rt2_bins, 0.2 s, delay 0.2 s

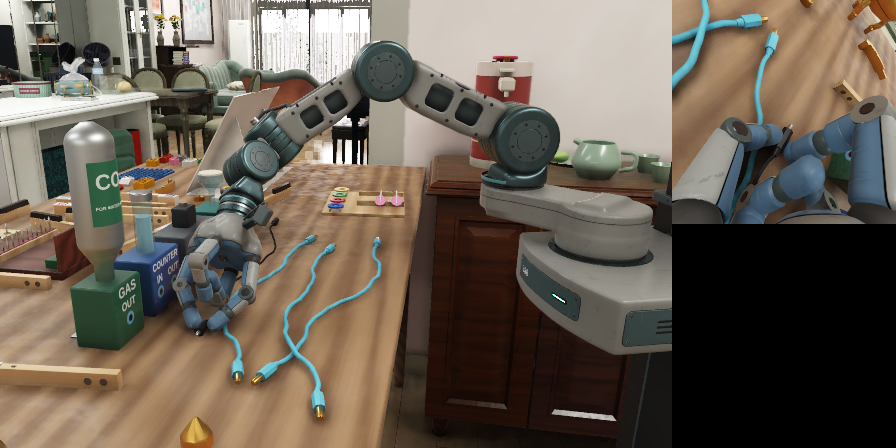R 686 63 17, 27 69 -67, 94 -35 3, 9, tips 0 -16 158, 21 0 125, 0 13 158, 24 0 98. Base. Camera 616 820 380, -14 -95 -29, -99 15 0

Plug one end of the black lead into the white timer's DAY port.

0 128 128 128 128 128 128 255 128 132 127 128 128 128 128 129 128 128 128 128 128 128 128
